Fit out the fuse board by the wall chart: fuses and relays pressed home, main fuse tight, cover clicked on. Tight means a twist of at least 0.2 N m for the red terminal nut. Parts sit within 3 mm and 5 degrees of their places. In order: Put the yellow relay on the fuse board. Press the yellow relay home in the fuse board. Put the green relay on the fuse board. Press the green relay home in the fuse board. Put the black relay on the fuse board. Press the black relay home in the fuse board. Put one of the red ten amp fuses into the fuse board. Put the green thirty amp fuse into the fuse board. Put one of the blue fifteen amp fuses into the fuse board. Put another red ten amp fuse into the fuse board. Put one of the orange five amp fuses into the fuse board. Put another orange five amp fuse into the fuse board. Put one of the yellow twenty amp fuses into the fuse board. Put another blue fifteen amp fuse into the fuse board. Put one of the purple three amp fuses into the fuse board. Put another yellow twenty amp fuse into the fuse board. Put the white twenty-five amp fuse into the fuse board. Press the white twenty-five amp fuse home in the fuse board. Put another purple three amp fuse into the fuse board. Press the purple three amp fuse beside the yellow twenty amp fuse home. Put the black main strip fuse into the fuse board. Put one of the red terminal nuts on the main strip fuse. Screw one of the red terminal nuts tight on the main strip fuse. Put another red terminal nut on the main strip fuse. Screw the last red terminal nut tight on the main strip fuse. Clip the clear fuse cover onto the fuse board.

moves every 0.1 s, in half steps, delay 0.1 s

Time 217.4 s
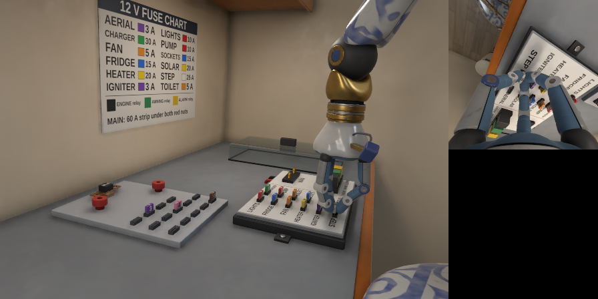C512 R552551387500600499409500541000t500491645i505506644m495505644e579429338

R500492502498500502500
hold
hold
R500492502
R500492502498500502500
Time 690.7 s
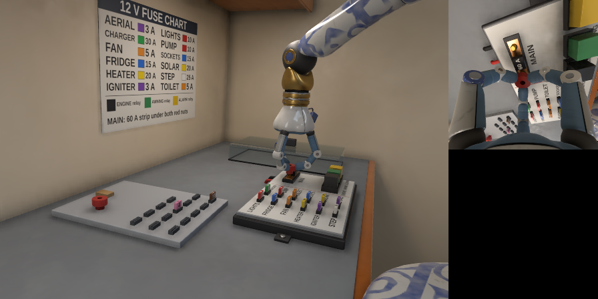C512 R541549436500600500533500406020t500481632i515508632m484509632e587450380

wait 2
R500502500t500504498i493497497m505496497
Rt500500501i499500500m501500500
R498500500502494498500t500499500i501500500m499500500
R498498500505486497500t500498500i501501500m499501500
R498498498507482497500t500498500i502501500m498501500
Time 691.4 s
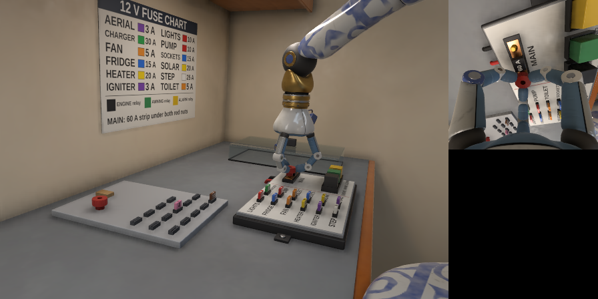C512 R541549436501600501536501407023t500480632i517509633m483509632e587450380

R498498500507482495500t500503499i496499498m502499499
R500498500507482495500t500508497i490495494m509495496
R500498500507482495500i489494494m509495495
R500496500505486497500t500507496i490493493m509495495
R498498500500500500500t500508495i489492492m511494493
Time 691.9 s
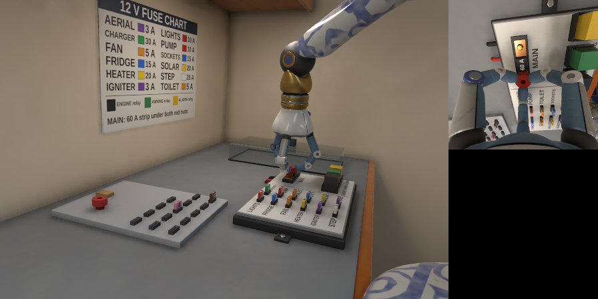C512 R541549437504600508551505414021t500481632i516510632m484509631e587448378

R500498500501544504500t500510494i487491490m513494491
R500498500505588507500t500511494i485490489m514492490
R500498500504608509500t500512493i483491487m515490488
R500498500504612509500t500513492i481490486m516489487
R500498500504612509500
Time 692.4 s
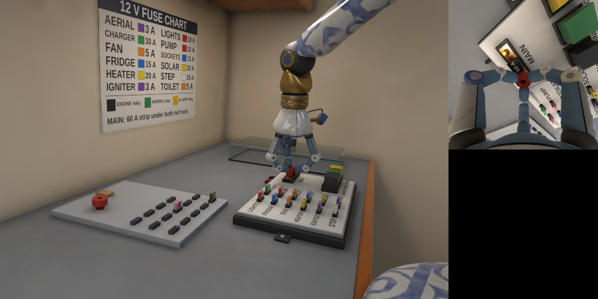C512 R541549437503600508491508401020t500482632i517508632m486510631e583446376

R500498498504612509500i480491486
R500498498504612509500
R500500498504612509500
R500500498504612509500
R500500498504612509500
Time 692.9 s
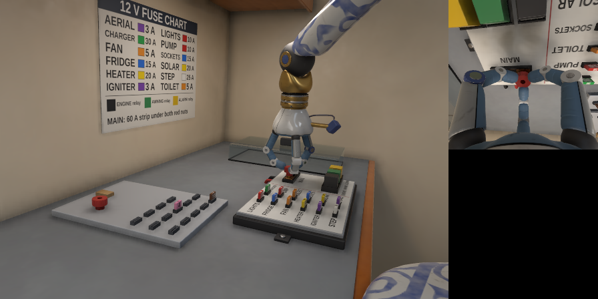C512 R541549437504600508409506459020t500482632i516508632m485509632e576444373

R500500498506612509500t500513491i481492486m516489485
R500500498506612509500
R500500498506612509500
R500500498504612509500
R500500498504612509500
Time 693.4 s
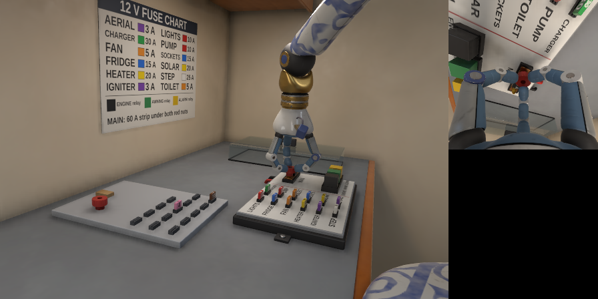C512 R541549437504600508419498558020t500482632i516508632m485509632e569444369

R500500498506612509500
R500500498506612509500e482500490
R500500500504612509500
R500500500504612509500t500512493i480492485m516487484
R498500500506612509500
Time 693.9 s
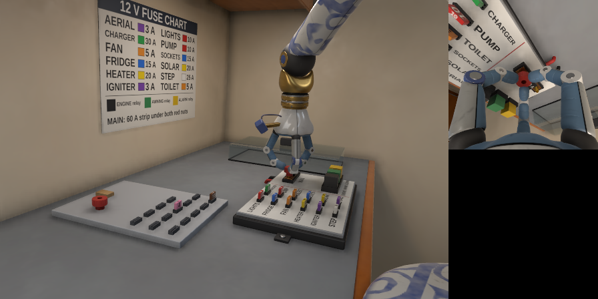C512 R541549437504600507510493599020t500483631i516509632m485510632e563444367

R500500500507612508500
R500500500507612508500
R500500500506612509500
R500500500506612509500
R500500500506612509500
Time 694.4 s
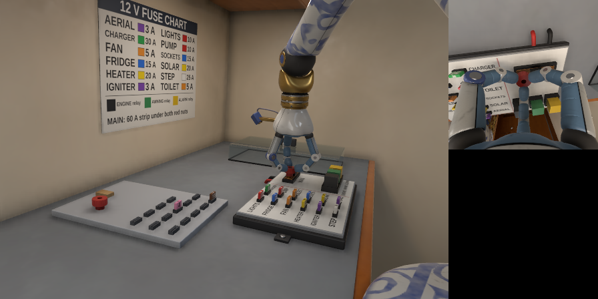C512 R541549437503600507591494541020t500482631i516509632m485510632e556445364

R500500500507612508500
R500500500505612507500
R500500500505604507500
R500500500503566505500
R500500500502524502500
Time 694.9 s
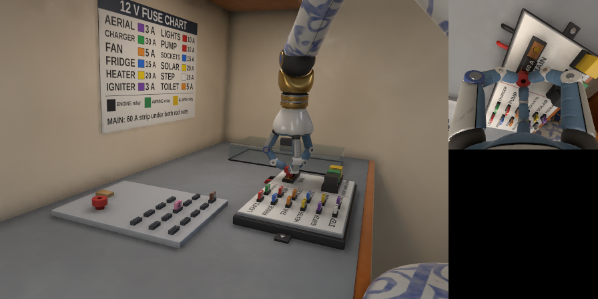C512 R541549437504600508584501447020t500482632i516508632m485509631e548448361

hold
hold
Rt500507496i489496494m509493494
R500500500500494498500t500501500i499500500m501500500
R500500500499452496500t500499500i501500500m499500500
R500498500497408493500t500498500i502501500m499501500
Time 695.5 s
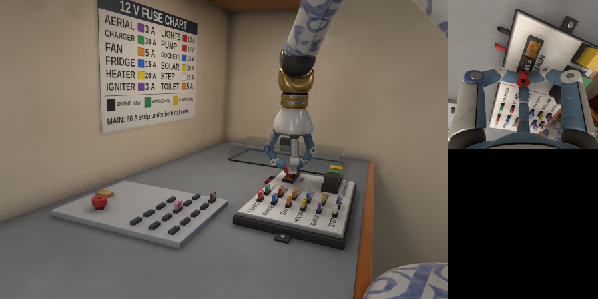C512 R541549437504600508583501444020t500482632i516509633m485509631e548448361

R500498500496386491500t500497500m498501500
R500498500494382491500t500497500i502501500m498502500
R500500500494382491500t500496500i503502500m497502500
R500500500496380491500
R500500500496382491500t500499500
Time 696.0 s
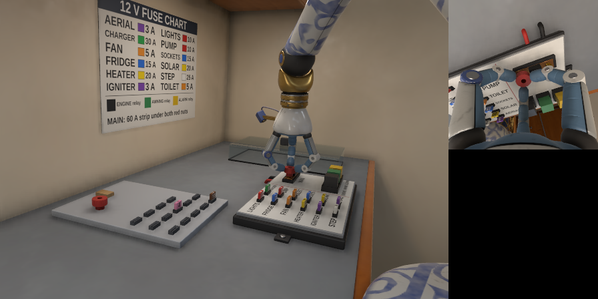C512 R541549437504600508592493539028t500477633i519510633m482511632e555445364

R500500500494382491500
R500498500494382491500m499500501
R500498500496382491500
R500500500496382491500m499500501
R500500500494382491500m499500500
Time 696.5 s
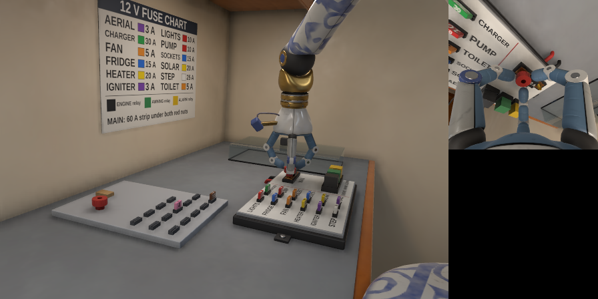C512 R541549437504600508506491599031t500476633i521512633m480512632e562444366

R500500500494382489500
R500500500494382489500
R500500500494382491500
R500500500494382491500e534502515
R500500500496382491500
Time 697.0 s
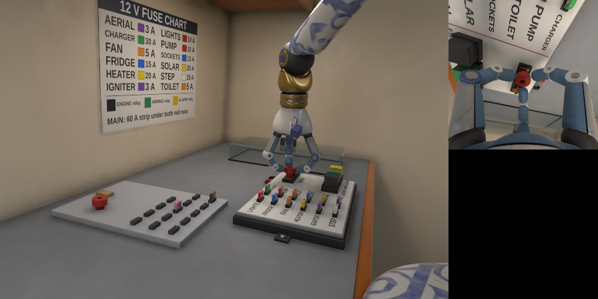C512 R541549436504600508413500550032t500476633i521512633m479512633e569444369

R500500500496380491500
R500500500496382491500
R500502500494382491500
R500502500494382491500
R500502500496382491500t500503500i497499500m502499500
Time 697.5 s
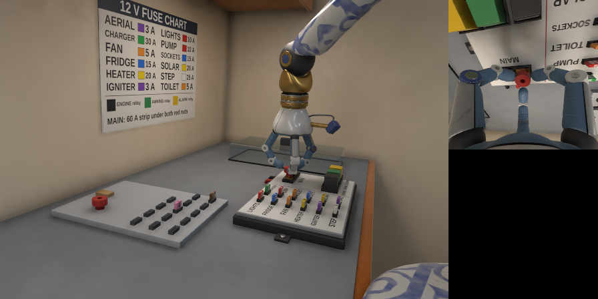C512 R541549436504600508417507445032t500476633i521512633m479512633e577445373

R500502500496382491500t500505500i495497500m504498500
R500500500496388491500
R500500500497428493500t500501500i495497500m504497500
R500500500500480498500t500498500i500499499m504497500
R500500500501540504500m504497500
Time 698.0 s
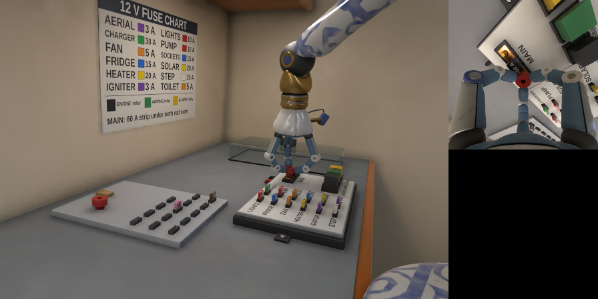C512 R541549437504600508499508400024t500480633i517510634m483510633e583447376

R500500500505588507500t500503499i495497497m503498498
R500500500504610509500t500509495i487493492m510494492
R500500502504614509500t500514491i481490486m516490486
R500500502504614509500t500514491i481489485m517489485
R500500500504614509500
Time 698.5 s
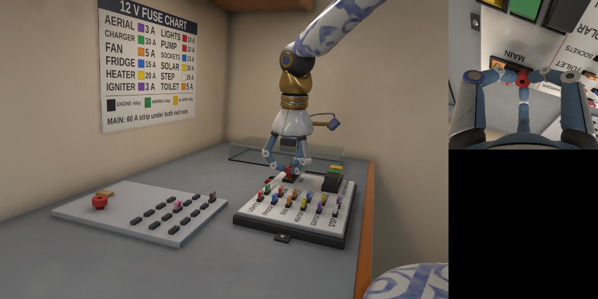C512 R541550436504600508432508427020t500481632i515508632m486510632e578445374

R502498500504614509500i480490486m516488486
R502498500506612509500
R502500498506612509500
R502500498506614509500
R500500498504614509500
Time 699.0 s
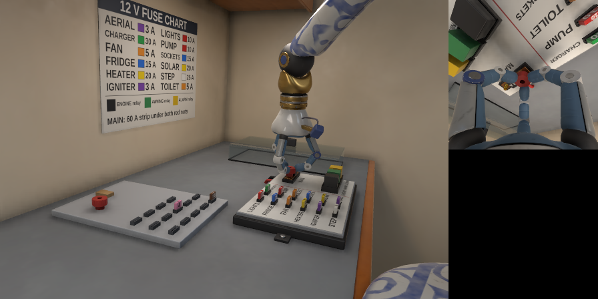C512 R541550437504600508403502523020t500481632i516508632m486510632e571444370

R500500498506612509500
R500500498506612509500i480491484m516487485
R500500498506614509500
R500500498506614509500
R500500498506614509500
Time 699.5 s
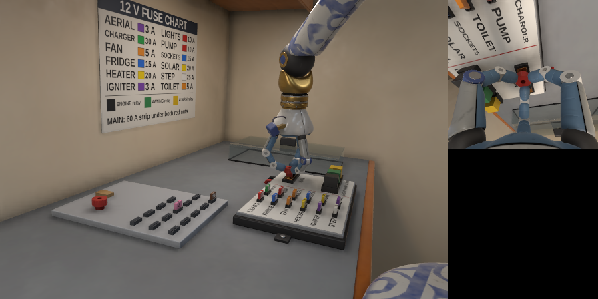C512 R541550437504600508473494596020t500481631i516508633m486511632e564444368

R498500498506612509500
R498500498506612509500t500512494i479491484m516486485
R498500498506614509500
R498502498506614509500e479504492
R498502500506612509500
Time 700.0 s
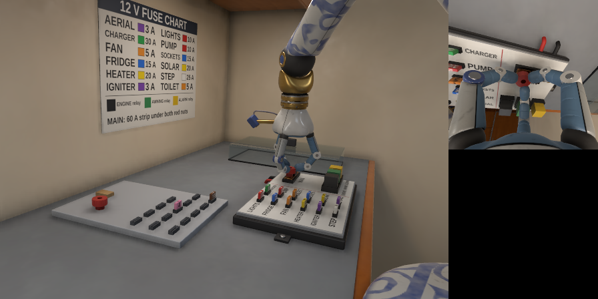C512 R541549437504600508571492570020t500482631i515509633m486511632e557445365

R498502500506612509500
R498502500506614509500
R498502500504614509500
R498502500504612509500
R498502500507612508500i479491483m515486486
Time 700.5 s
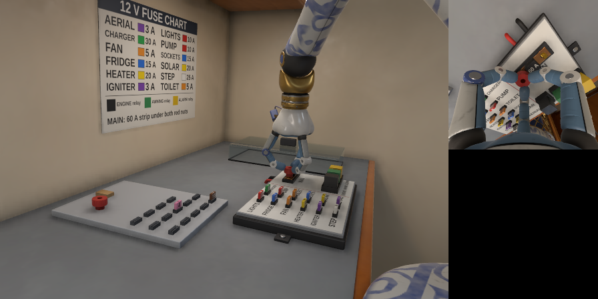C512 R542549437503600507596499472020t500481632i515509633m486510632e551447362

R498502500507614508500
R498502502504606509500
R498502502503566505500
R500502502502524500500
hold
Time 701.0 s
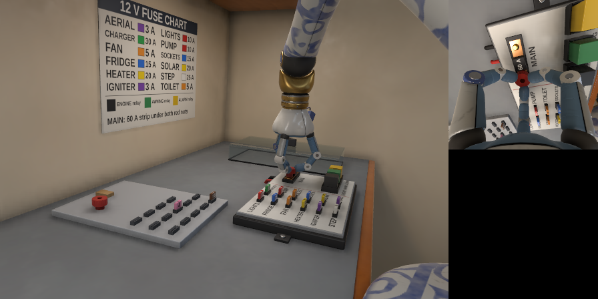C512 R541549436503600508537506407019t500481633i515508633m486510632e543450360

hold
R500500500500500500500
Rt500513491m515486487
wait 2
R500502502t500508495i486495491m509491493
R500502502500492500500t500501499i497499499m502498499
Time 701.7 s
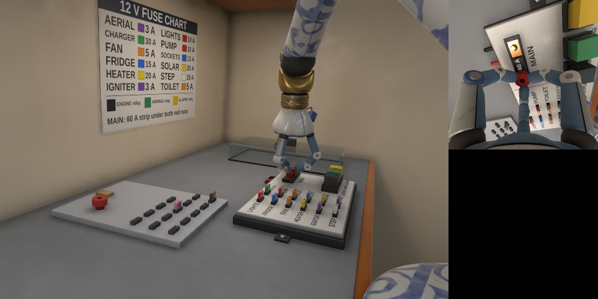C512 R541549436504600508535506406019t500481633i515508633m486510632e543450359

R500500502499454496500t500499500i501500500m499500500
R500500502497412493500t500498500i502500500m499501500
R500500502496392491500t500498500i502501500m499501500
R500500500496388491500t500497500i502501500m499501500
R500500500496390491500t500496500i505502500m496502500
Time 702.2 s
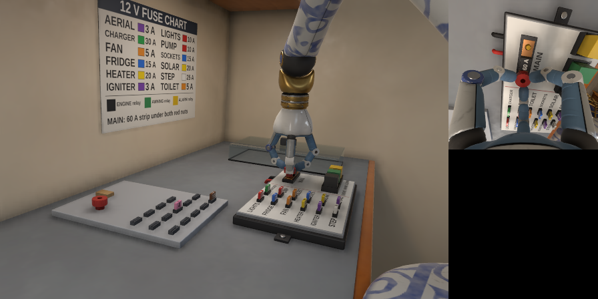C512 R541549437504600508578502437024t500479633i516510633m484511632e547448361

R500498500496390491500t500498500i505502499
R500498500494388491500i503501499
R500500500494388491500m498500500
R500500500496388491500
R500500500495388493500
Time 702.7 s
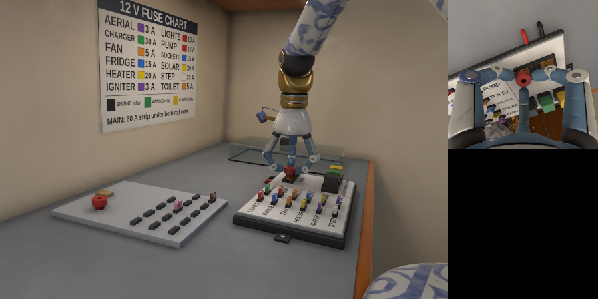C512 R541549437504600508593493536032t500476633i521512632m480512632e555446364

R500500500494390491500
R500500500494390491500
R500500500496390491500
R500498500495388493500
R500500500494388491500
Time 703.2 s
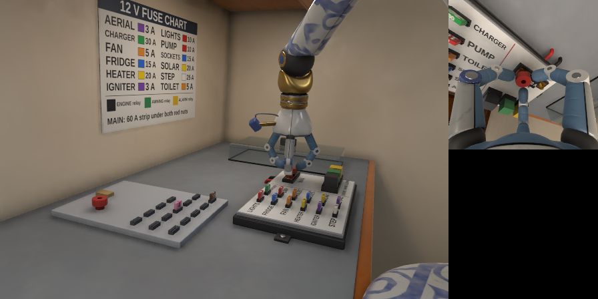C512 R541549437504600508516491598032t500476633i521512632m479512632e562444366

R500500502494388491500
R500500500496390491500
R500500500496390491500
R500500500496388491500
R500500500496388491500
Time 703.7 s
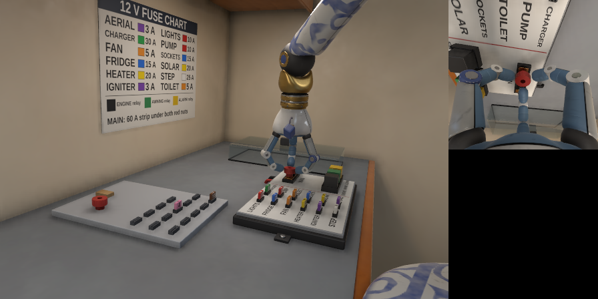C512 R541549437504600508423498563032t500476633i521512632m479512632e568444369

R500500500496390491500
R500500500494390491500
R500500500494388491500
R500502502496388491500
R500502500496388491500
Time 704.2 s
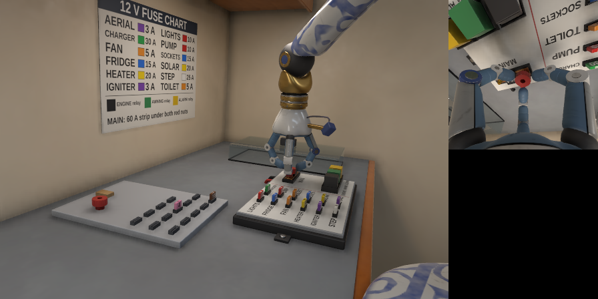C512 R541549437504600508406506465032t500476633i521512632m479512632e575445372

R500502500496390491500t500503500i498499500m502499500
R500500500496390491500t500506500i496498500m504498500
R500500500496396491500
R500500500497432495500t500504500i496498500m504498500
R500500500500480500500t500498500i501500500m504497500
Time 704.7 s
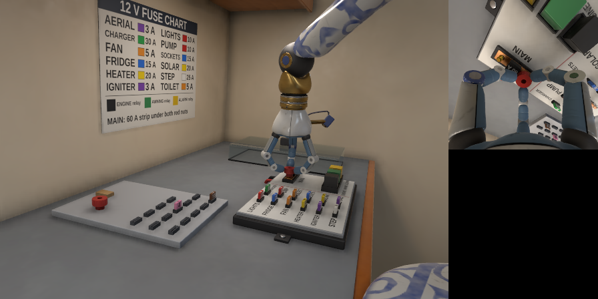C512 R541550437504600508481508402025t500481633i518511632m482510632e581446375

R498500500503542505500i501500500m504497500
R498500500503590507500t500504497i493496496m506496496
R500500500504610509500t500511494i486492491m511493491
R502500500504612509500t500515491i481489486m516490486
R500498500504614509500
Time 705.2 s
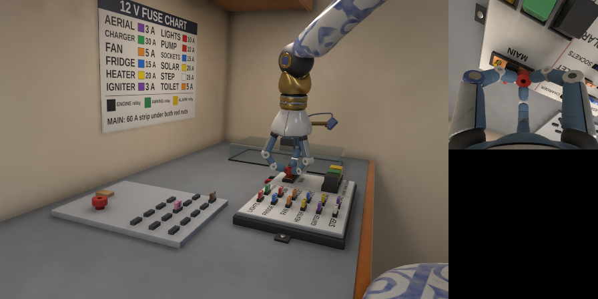C512 R541550437504600508442509419021t500481632i517510632m486509632e578445374

R500500500504614509500
R500500498506614509500
R500500498506612509500i481491487e484496490
R498500498504612509500
R498500498504614511500
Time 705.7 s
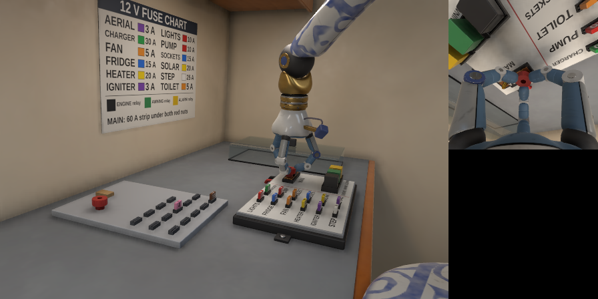C512 R541550437504600508401503511020t500482632i517509632m487509632e572444371

R498500498506614509500
R498500498506612509500
R497500497506612509500
R496500499506614509500
R496500499506614509500t500512493i481491485m516488486
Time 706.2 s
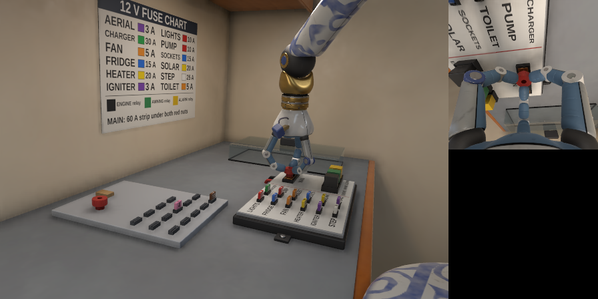C512 R542550437504600508461494592020t500482631i517509632m486510632e565444368

R496500499506612509500
R496500499506612509500
R496502501506614509500
R496502501506614509500
R498502502506612509500
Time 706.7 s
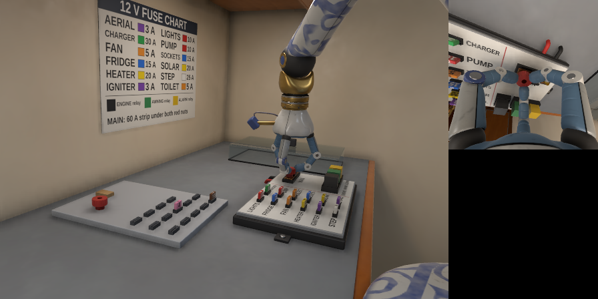C512 R542550436504600507561492579020t500482631i516510632m486510632e558445365

R498502502506612509500
R498502502506614509500
R498502502504614509500
R500502502504614509500
R500502502507612508500
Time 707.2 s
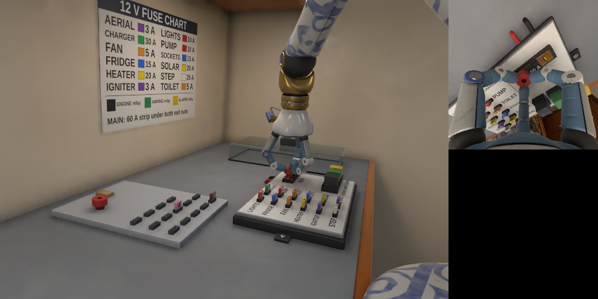C512 R541550436503600508599498485020t500482632i516510632m486509632e551447362

R500502502507612508500
R500502502504614509500
R502502502504606509500i481491485m515488487
R502502500503566505500
R502502500502524500500
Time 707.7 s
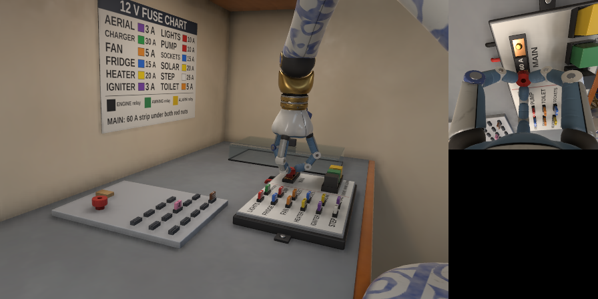C512 R541550436503600508537506407020t500482632i516509632m486509631e542451360

Rt500511493i482493487m513490489
Rt500512492i482492486m514489488
Rt500510494i485494489m511491491
R502502500500500500500t500503498i494498497m504497497
R502502500500494500500t500499500i501500500m500500501
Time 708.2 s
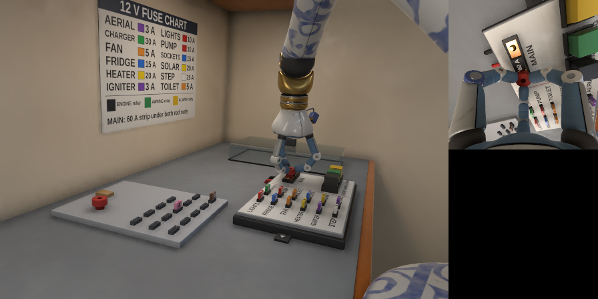C512 R541550436503600508527507404020t500482632i516509632m486509631e541451359

R502500500499454496500t500498500m499501500
R502498500496412491500t500498500i502501500m499501500
R502498500496392491500t500498500i502501500m498501500
R500498500496388491500t500496500i504502500m497502500
R500500500496386491500i503501500m497502499
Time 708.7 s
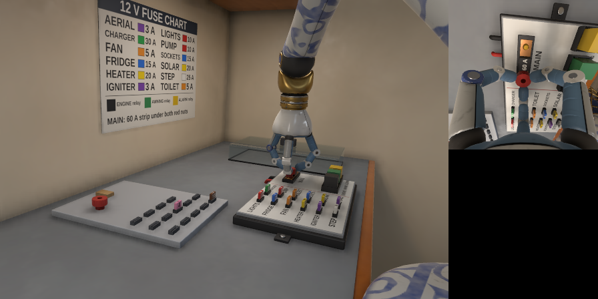C512 R541550437504600508573503431025t500479632i518510632m484510632e546449360

R500500500494388491500t500498500i501501500m497502500
R500500500494388491500
R500498500496388491500
R500500500496388491500m499500501
R500500502494388491500
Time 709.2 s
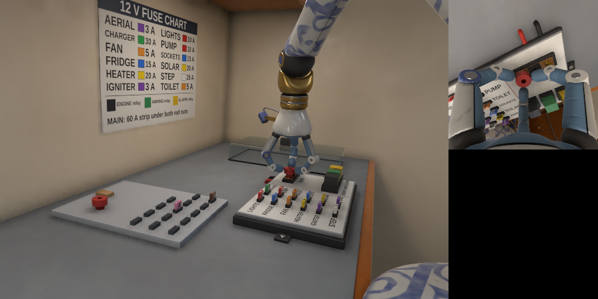C512 R541550437504600508596494529031t500476632i520512632m480512632e553446363

R500500502494388491500
R500500500493388492500
R502498500495388493500
R502498500496388491500
R500500500496388491500
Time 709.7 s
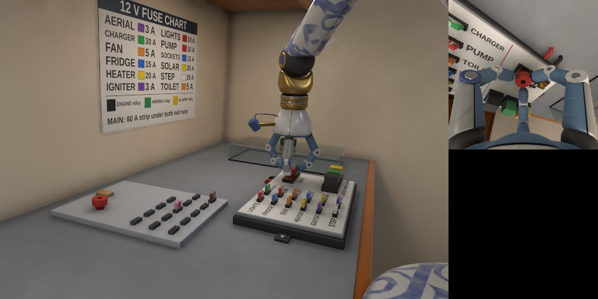C512 R541550437503600508522491597032t500476632i520512632m480512633e561444366

R500500500494388491500
R500500500494388491500
R500500500496388491500
R500500500496388491500
R500500500496388491500
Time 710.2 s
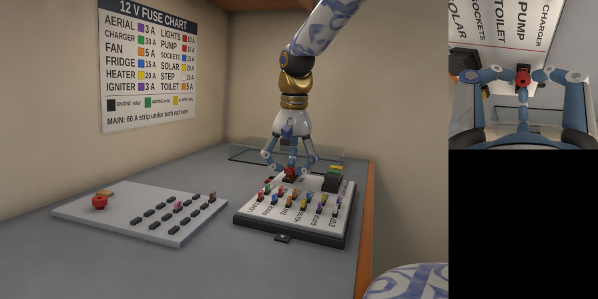C512 R541550437504600508426497567032t500476632i520512632m480512633e567444369

R500500500496386491500
R500500500494386491500
R500502500494388491500e529506516
R500502502496388491500
R500500500496388491500
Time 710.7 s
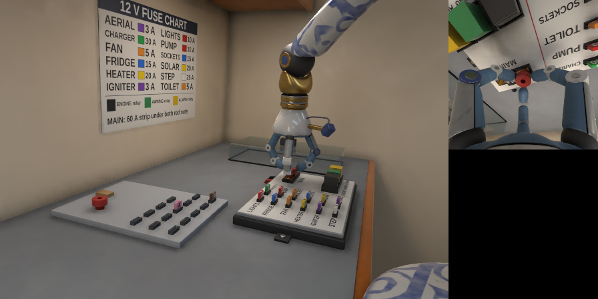C512 R541550437504600507405506469032t500476632i520512632m480512633e574445372

R500502500496388491500t500503500i498499500m503498500
R500502500496388491500t500505500i496498500m504497500
R500500500496396491500t500505500i496498500m504497500
R500498500497432495500t500504500i496497500m505497500
R500500500500480500500t500503500i501500500m505498500
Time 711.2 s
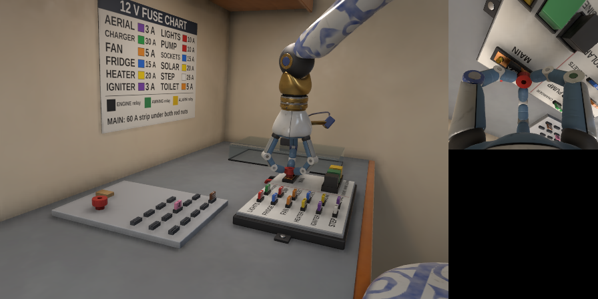C512 R541550437504600508478508403024t500480632i518511633m483510633e581446376

R500500500503542505500t500501499i497497498m504498498
R500500500505590507500t500505496i490493493m510495492
R500502500504610509500t500509493i484491489m514491488
R500500500504612509500t500511493i483491488m515490487
R500498500504612509500t500511493i482491487m516490487
